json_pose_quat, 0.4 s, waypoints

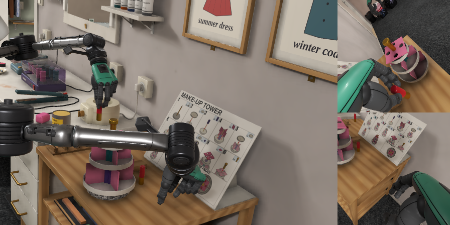R 541 -505 952, -17 24 -95, 82 57 0, 38, tips 15 21 124, 23 74 125, 6 73 125, -10 40 66, -21 39 60. L 517 67 981, 1 0 -100, -17 98 -1, 10, tips 15 -35 124, 24 -60 125, 6 -60 125, -11 -43 56, -22 -42 51. Base. Camera 171 -1254 1432, 40 86 -32, 92 -38 11
{"right": {"position": [0.541, -0.505, 0.952], "rotation": [0.134, -0.460, -0.875, -0.069], "gripper": 0.038, "thumb": [0.015, 0.021, 0.124], "index": [0.023, 0.074, 0.125], "middle": [0.006, 0.073, 0.125], "ring": [-0.010, 0.040, 0.066], "little": [-0.021, 0.039, 0.060]}, "left": {"position": [0.517, 0.067, 0.981], "rotation": [0.005, -0.087, 0.996, -0.003], "gripper": 0.010, "thumb": [0.015, -0.035, 0.124], "index": [0.024, -0.060, 0.125], "middle": [0.006, -0.060, 0.125], "ring": [-0.011, -0.043, 0.056], "little": [-0.022, -0.042, 0.051]}, "base": [0.000, 0.000, 0.000]}

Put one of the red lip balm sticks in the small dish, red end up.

{"right": {"position": [0.542, -0.505, 0.952], "thumb": [0.015, 0.020, 0.124], "little": [-0.021, 0.040, 0.060]}, "left": {"position": [0.482, -0.011, 1.014], "rotation": [0.002, 0.034, 0.999, -0.004], "gripper": 0.000, "thumb": [0.016, -0.047, 0.121], "index": [0.023, -0.054, 0.124], "middle": [0.006, -0.054, 0.122], "ring": [-0.011, -0.043, 0.055], "little": [-0.021, -0.041, 0.052]}}
